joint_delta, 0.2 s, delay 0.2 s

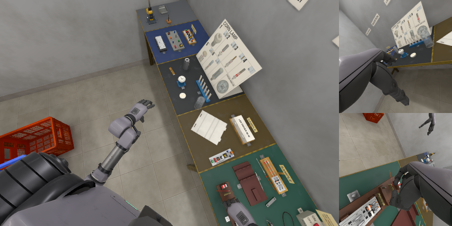R joints -54 52 123 59 -30 -72, 198 -360 77, 26 -14 -96, 26 96 -7, 6, tips 16 30 108, 22 59 109, 5 44 74, -11 40 66, -27 38 60. L joints -29 6 124 1 -38 5, 379 290 160, 34 0 -94, -94 0 -34, 96, tips 15 12 123, 26 -105 124, 5 -106 125, -16 -106 122, -40 -102 103. Torso joints 598. Base. Camera 208 29 885, 31 19 -93, 52 -85 0

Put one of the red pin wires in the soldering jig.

R495346491344602725499t500502500i500501501m500499500r500500500l500500500 L501499500500500500500t500500500i500500500m500500500 B500500500
